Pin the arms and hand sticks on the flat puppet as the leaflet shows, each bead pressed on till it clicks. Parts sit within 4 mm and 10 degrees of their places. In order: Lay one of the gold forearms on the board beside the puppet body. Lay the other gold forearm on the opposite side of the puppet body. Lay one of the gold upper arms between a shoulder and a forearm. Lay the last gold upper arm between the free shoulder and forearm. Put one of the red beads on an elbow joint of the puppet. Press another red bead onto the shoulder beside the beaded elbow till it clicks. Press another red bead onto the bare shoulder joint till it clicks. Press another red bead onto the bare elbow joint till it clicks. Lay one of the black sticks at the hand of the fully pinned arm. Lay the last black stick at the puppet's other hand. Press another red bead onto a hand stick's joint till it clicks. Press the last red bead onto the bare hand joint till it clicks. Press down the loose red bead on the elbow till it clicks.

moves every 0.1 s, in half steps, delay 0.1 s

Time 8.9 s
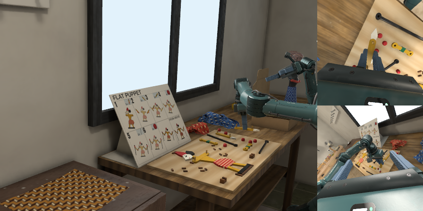C512 R644547668410528466479541589110e726593714 L608609643516599497482500402017e598565568

L460496447498434499500
L460498447500436500500
L460500447500436500500
L458502446500434500500
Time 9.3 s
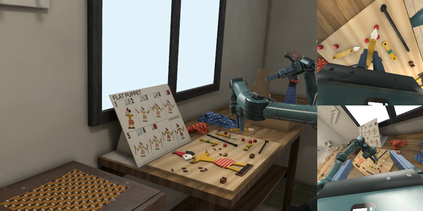C512 R644547668410528466479541589110e726593714 L599608632515599505530501405017e593565553

L457500445498434499500
L457500445500436500500
L457500445500436500500
L457502445500434500500
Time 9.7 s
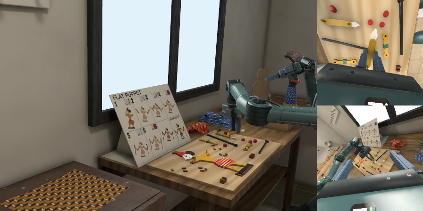C512 R644547668410528466479541589110e726593714 L591608622512599511566500425017e592566541

L456504443498434499500
L455506445500436500500
L455510445500434500500
L457516445500434500500
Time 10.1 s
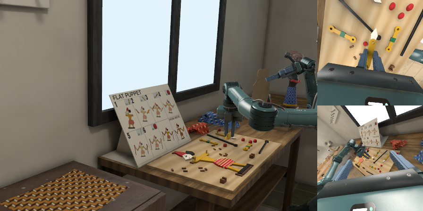C512 R644547668410528466479541589110e726593714 L582609610506599516593500464017e592566528

L461526450500436500500
L467534457500442500500
L476540470500454500500
L487536485500468500500
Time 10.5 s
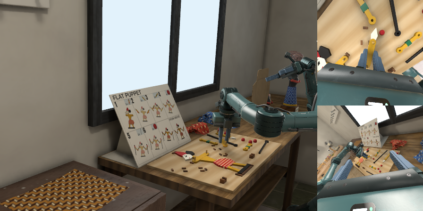C512 R644547668410528466479541589110e726593714 L573615598497598517599500514017e594569516

L495522496500482500500
hold
hold
hold
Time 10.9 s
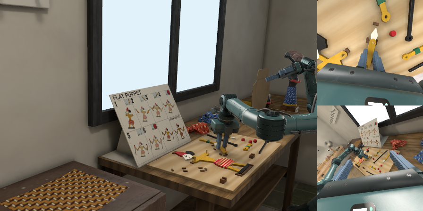C512 R644547668410528466479540589110e726593714 L572619597496598517597500525017e595570515

hold
L500500500
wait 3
L496506505
L493510510499502502500
L496514509
L500512504
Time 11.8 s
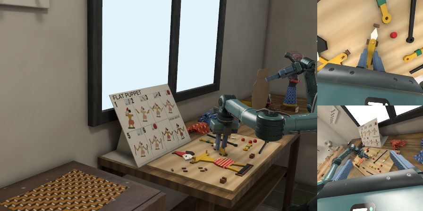C512 R644547668410528466479541589110e726593714 L571621599495598517597501524017e594571517

L500512500
L501510498
L501508498
hold
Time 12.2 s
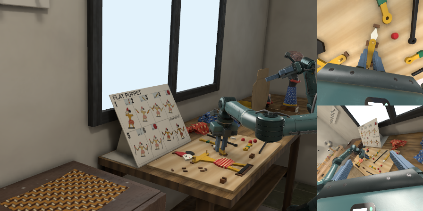C512 R644547668410528466479540589110e726593714 L571622599495598517597501524017e594572517

hold
L500504500500500500513
hold
hold
hold
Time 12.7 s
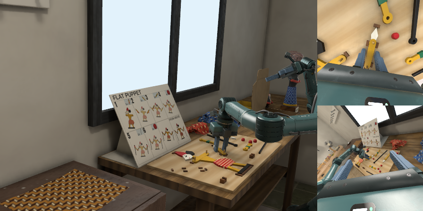C512 R644547668410528466479541589110e726593714 L571623598495598517597501524030e594572517

L500490500
L501470503
L505448513500496500504
L509438533500490500500e491468531
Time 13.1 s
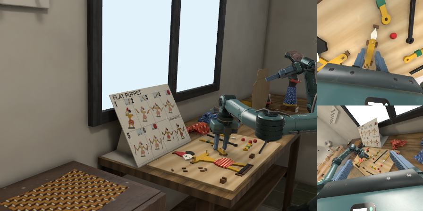C512 R644547667410528466479540589110e726593714 L571617600495598517597501525032e594569518

L515444555500482500500e489468554
L522458573498478499500e489472574
L527474587500476500500
L529486592500474500500
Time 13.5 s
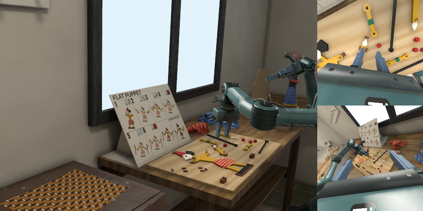C512 R644547668410528466479540589110e726593714 L576608614493599515592501539034e592564532

L530494595500474500500
L530498595500474500500
L530502595502474501500
L530506595502474501500
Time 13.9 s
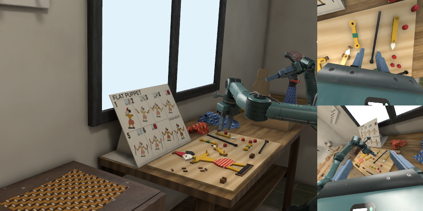C512 R644547668410528466479540589110e726593714 L582607634490599514583501556034e593562552

L528512589502476501500
L527520582502478501500
L520528564500480500500
L511532538500486500500
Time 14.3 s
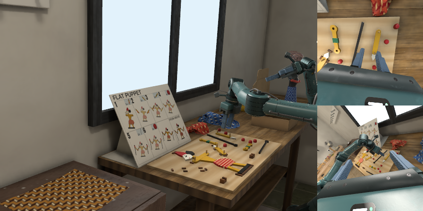C512 R644547668410528466479540589110e726593714 L587611651488599512572501569034e599563569

L506526520
L501514507502498501500
hold
hold
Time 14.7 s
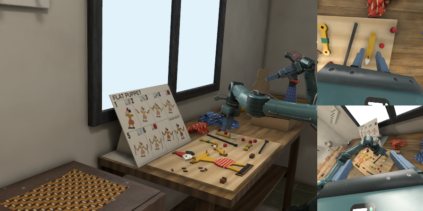C512 R644547668410528466479540589110e726593714 L588614654487598512570500572034e600565572

hold
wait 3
L499514502
L498526505
L498532505
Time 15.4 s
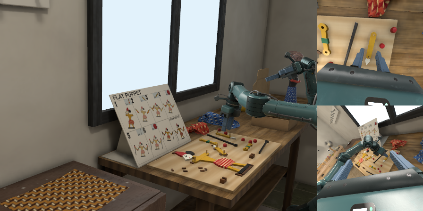C512 R644547668410528466479540589110e726593714 L588616654487598512570500571034e600566572

L498528504
L499522502
L499514502
hold
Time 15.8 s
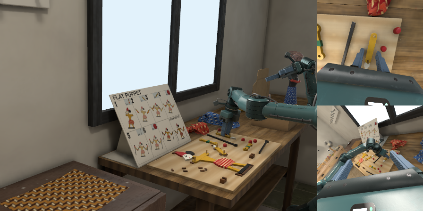C512 R644547668410528466479541589110e726593714 L587622654487598512570500571034e600568573

L500502500
L500500500500500500466
hold
hold
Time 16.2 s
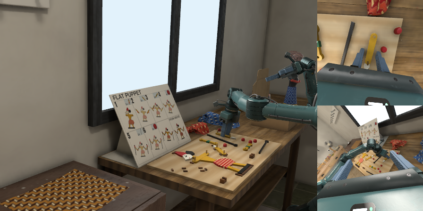C512 R644547668410528466479540589110e726593714 L587622654487598512570500571026e600569573

hold
hold
hold
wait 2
L499476497
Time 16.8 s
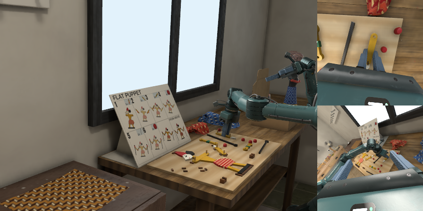C512 R644547668410528466479541589110e726593714 L587622654487598512570500571017e600569573

L495454491500502500500
L483440470500518500500
L470446445500536500500
L460458423500548500500
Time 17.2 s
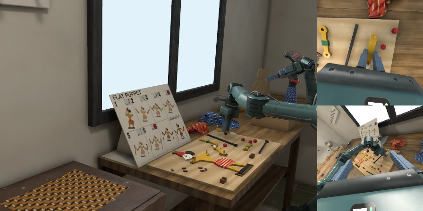C512 R644547668410528466479541589110e726593714 L585613650488598513576501565017e597564566

L457476410500552500500
L454488407501554498500
L453496404499556497500
L453500404498556499500
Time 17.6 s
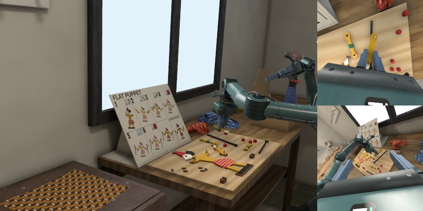C512 R644547668410528466479541589110e726593714 L576608632494598517595500532017e592564546

L451502404500556500500
L453502404500556500500
L453500404500556500500
L451500404500556500500
